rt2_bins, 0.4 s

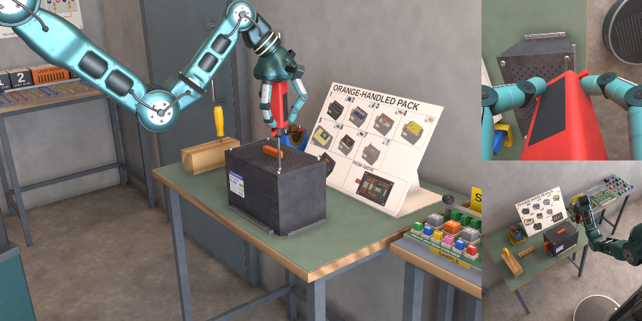R 508 -280 297, 3 0 -100, -58 81 -2, 42, tips 0 -27 151, 25 15 150, -27 16 151. Base. Camera -454 -916 630, 74 58 -35, 60 -80 -7

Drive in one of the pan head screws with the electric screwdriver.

0 128 128 136 128 128 128 208 128 128 128 128 128 128 128 128 128 128 128 128
